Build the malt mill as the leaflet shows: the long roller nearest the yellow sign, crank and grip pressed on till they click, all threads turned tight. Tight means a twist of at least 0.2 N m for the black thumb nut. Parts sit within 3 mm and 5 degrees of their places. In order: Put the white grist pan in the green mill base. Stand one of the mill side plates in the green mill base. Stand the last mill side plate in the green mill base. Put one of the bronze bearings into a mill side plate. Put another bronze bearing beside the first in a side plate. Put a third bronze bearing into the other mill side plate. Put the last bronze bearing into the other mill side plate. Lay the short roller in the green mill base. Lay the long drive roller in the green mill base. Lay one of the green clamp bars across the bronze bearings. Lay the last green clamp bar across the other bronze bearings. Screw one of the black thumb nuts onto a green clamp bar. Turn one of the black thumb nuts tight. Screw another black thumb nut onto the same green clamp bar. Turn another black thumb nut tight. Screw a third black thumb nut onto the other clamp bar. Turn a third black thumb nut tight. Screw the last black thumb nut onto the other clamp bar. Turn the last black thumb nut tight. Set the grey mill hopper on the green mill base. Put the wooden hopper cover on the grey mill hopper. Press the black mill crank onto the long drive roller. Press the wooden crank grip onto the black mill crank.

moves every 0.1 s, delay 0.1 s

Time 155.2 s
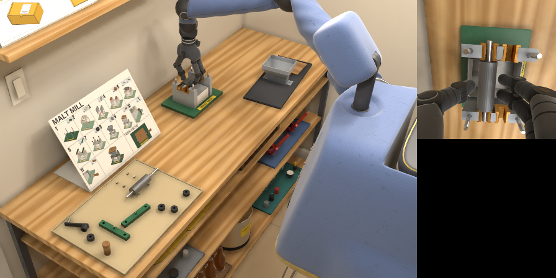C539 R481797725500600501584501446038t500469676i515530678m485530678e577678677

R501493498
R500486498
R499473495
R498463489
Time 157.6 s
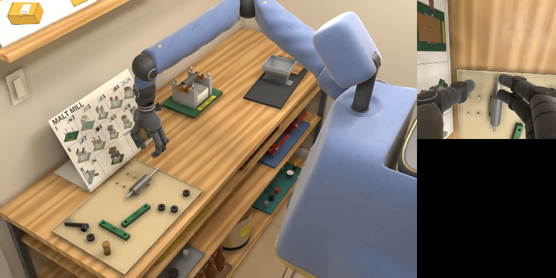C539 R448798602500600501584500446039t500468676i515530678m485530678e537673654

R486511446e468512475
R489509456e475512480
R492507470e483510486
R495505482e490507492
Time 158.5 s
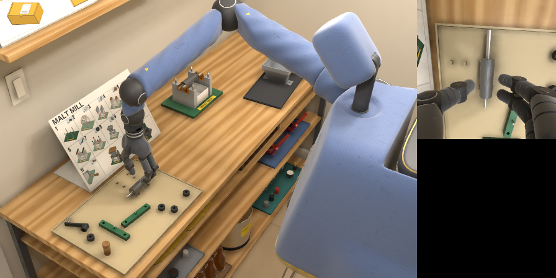C539 R442805577500600501584500446039t500468676i515530678m485530678e520679640

R500503499
R500508499
R500516499
R501522498
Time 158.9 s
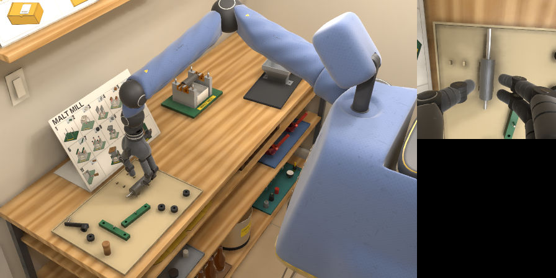C539 R442808578500600501584500446039t500468676i515530678m485530678e520680640

R501519498
R500512499
R500506499
hold
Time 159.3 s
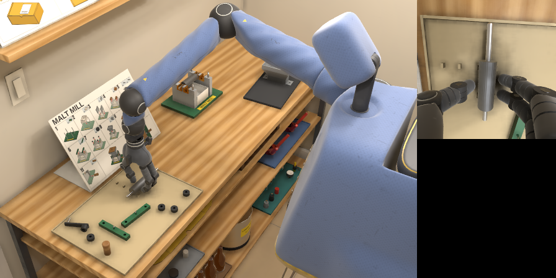C539 R442815577500600501584500446039t500468676i515530678m485530678e518686640

hold
hold
Rt500507500i500493500m500493500
Rt500501500i500498500m500499500
Rt500509497i500492498m500492498
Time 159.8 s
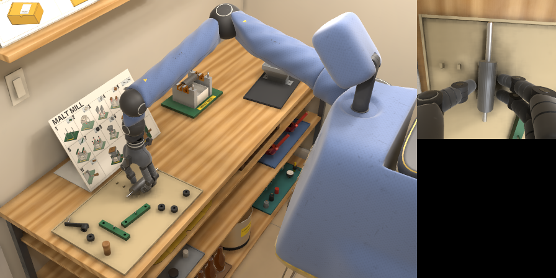C539 R442816577500600501584500446033t500472676i515527678m485527678e518686640

Rt500504500i500495500m500495500
Rt500502501m500496500
Rt500504499i500496499m500496499
Rt500515494i500488495m500488496
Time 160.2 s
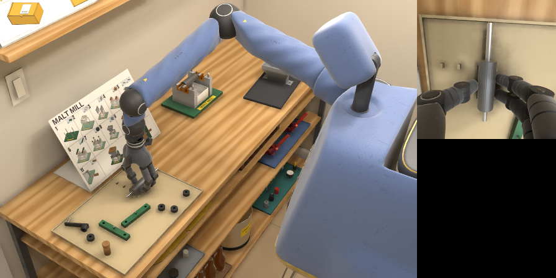C539 R442815577500600501584500446028t500474676i515525678m485525678e518686640

Rt500524489i500481492m500481493
R501496499t500523490
R501490500t500524490i500480493m500480493
R503483507500499501500
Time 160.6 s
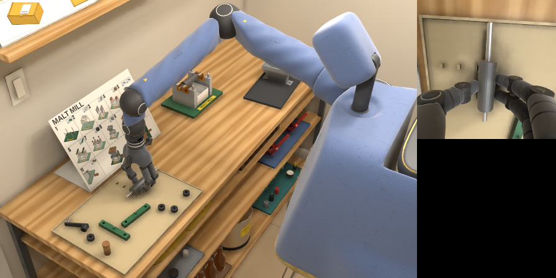C539 R442815578500600501584500446025t500476675i515524677m485524677e519686640

R508476519501500503500
R513471532503500505500e529478523
R517470544505500507500e536478527
R520471552505500507500e545479532
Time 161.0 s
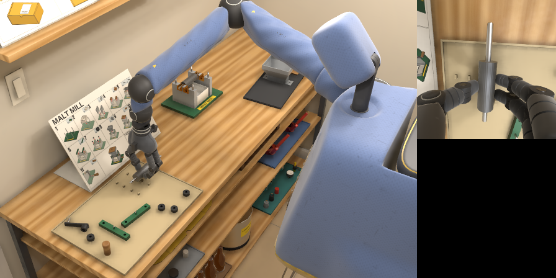C539 R445805588494600503584507446025t500476675i515523677m485524677e527679647

R521473555505500507500e549484533
R521474555506500508500e551485531
R521476555506500508500e552489529
R521476555506500507500e554492528
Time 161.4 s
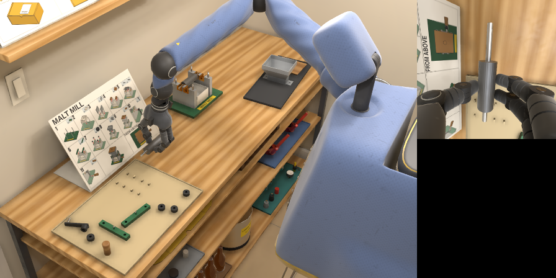C539 R454794613482598511582521448025t500476675i515524677m485524677e548671661

R522477556506501507500e556495526
R522478556506501508500e558497524
R522479557506500508500e560502523
R522481557506500508500e561506521
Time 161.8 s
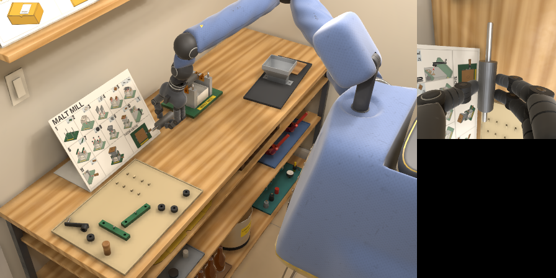C539 R463785639471594519579535449025t500476675i515524677m485524677e572668673

R522482558506500508500e562508518
R522483557506500508500e562512516
R522484557506500509500e564516514
R522486558506501509500e563518511
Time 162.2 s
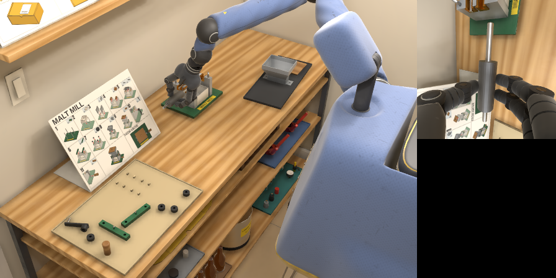C539 R472778665459588526574548453025t500476675i515524677m485524677e599670681

R523488558506501509500e562522508
R523491559506500509500e560524505
R523495559506500509500e558525502
R523501559506500509500e554528500
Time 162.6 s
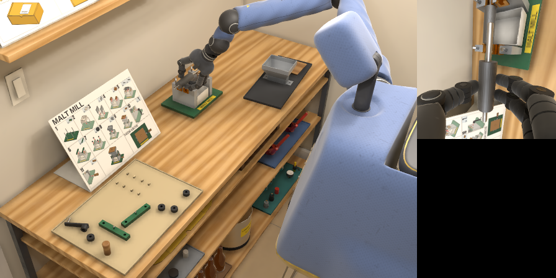C539 R481775692449579533567561457025t500476675i515524678m485524677e626678685

R522509557506500509500e548531499
R519518550506501508500e539529498
R514527534504500506500e523524499
R508527519503500504500e511518500
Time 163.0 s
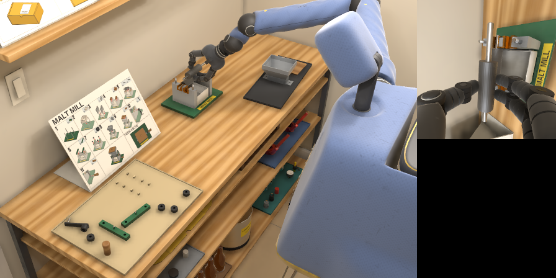C539 R489781716441571539559571462025t500477675i515524678m485524678e645689684

R503520507e506515500
R501511500e501513501
R500503498e500510501
R500499498e502508500
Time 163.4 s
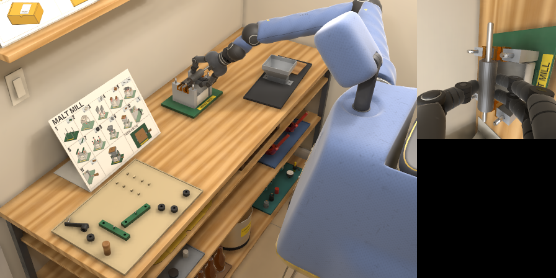C539 R490789720439568540558573463025t500477675i515524678m485524678e648696684

Re501504500
hold
hold
hold
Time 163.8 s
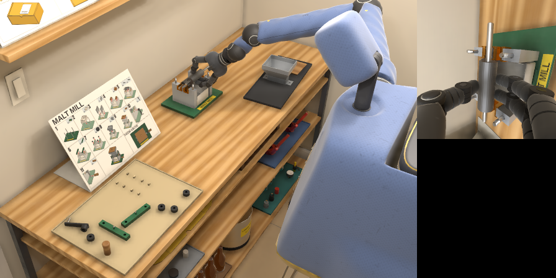C539 R490790720439568540557573463025t500477675i515524678m485524678e649697685

hold
hold
R500496498
hold
hold
Rt500522491
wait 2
R500500498
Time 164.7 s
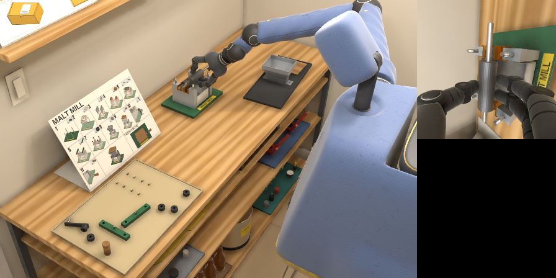C539 R490789720439568540557573463025t500477675i515524678m485524678e649697685

R500502498501501500500
R500503498
R499502498
R500502498
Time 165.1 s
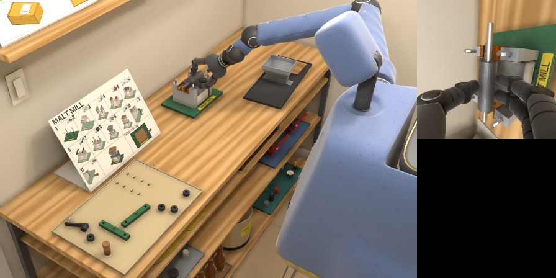C539 R490792719439568541557573463025t500477675i515524678m485524678e648697685

R500503498
R501503498
R501503498
R501503498
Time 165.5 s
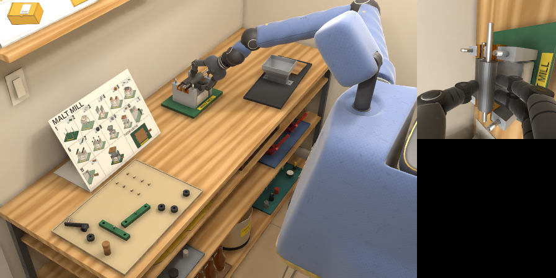C539 R490794719439568541557573463025t500477675i515524678m485524678e647698685

R500503498
R500503499
R500503499
R500502498
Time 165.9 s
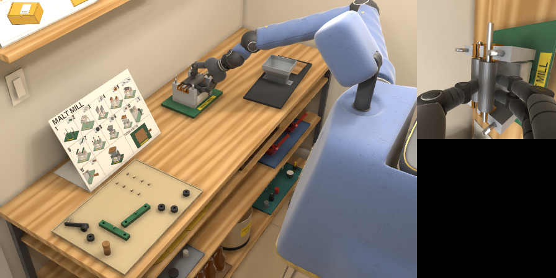C539 R490796719439568541557573463025t500477675i515524678m485524678e647699685

R501501498
hold
hold
R500498499t500520492i500481493m500481493
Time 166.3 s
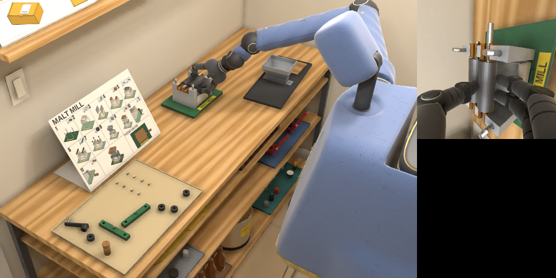C539 R490798719439568541557573463025t500477675i515524678m485524678e646699685

Rt500509497i500491497m500491497
Rt500499500i500501500m500501500
Rt500498500i500502500m500502500
Rt500498500i500503500m500503500
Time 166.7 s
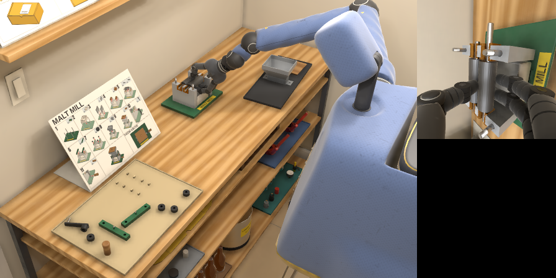C539 R490798719439568541557573463028t500475675i515525678m485525678e646699685

Rt500497500i500503500m500503500
hold
Rt500498500i500502500m500502500
Rt500498501i500502500m500502500
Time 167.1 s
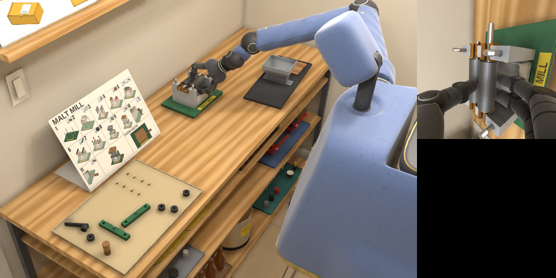C539 R490798719439568541557573463034t500472675i515528678m485529678e646699685

Rt500497501
hold
R502495497
R504489496
R506478495t500499500
R506466493e511491497
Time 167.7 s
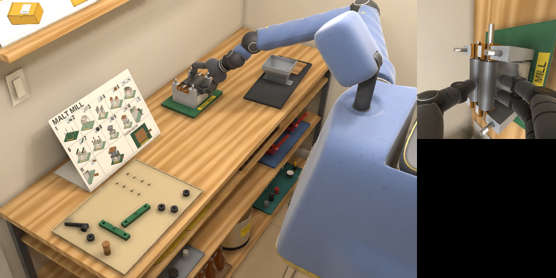C539 R491796719439568541557573463039t500469676i515530678m485530678e648699685

R501457484499501499500
R492454471497501497500
R485464456496501495500
R482479444495501494500e464478504
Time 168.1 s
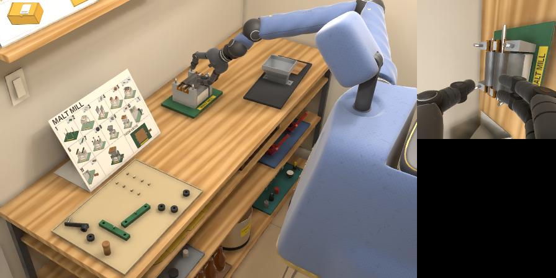C539 R491780712440569540558572461039t500468676i515530678m485530678e649694684

R481491438495501493500e454477504
R481496437495501492500e449478503
R481499436494501492500e444477500
R481501436494501493500e444479498
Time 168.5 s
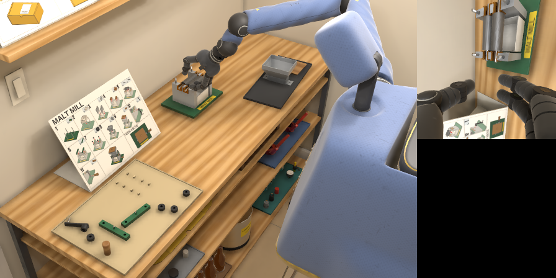C539 R484775687447577536563564456039t500468676i515530678m485530678e632685685

R480502436494501493500e440480495
R480504437494501492500e437480492
R481505436495500492500e437483489
R481506436495500493500e439487487
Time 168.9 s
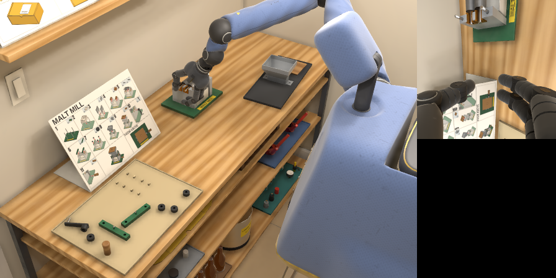C539 R476776661456585530568553450039t500468676i515530678m485530678e606675683

R481507437494501493500e439489484
R481507438494501493500e438491480
R482507438495501493500e441494479
R482508437495501493500e442497477
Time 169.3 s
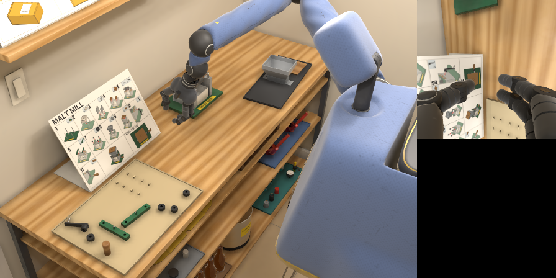C539 R468780633465591523573542446039t500468676i515530678m485530678e579669675

R482508438495501493500e444499475
R481509439495501493500e445503473
R482509439495501493500e448505472
R482511439494500493500e451507471
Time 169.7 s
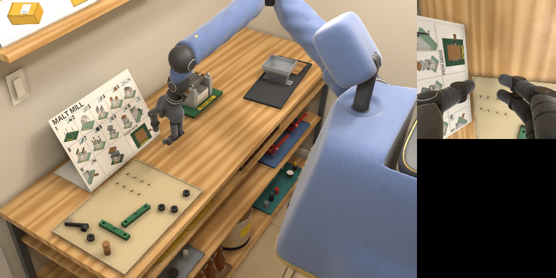C539 R460784607475595517575531442039t500468676i515530678m485530678e553667663

R482511439494500494500e453509469
R482512439495501494500e453506465
R482514439495501493500e454497458
R482514440495501494500e457500458
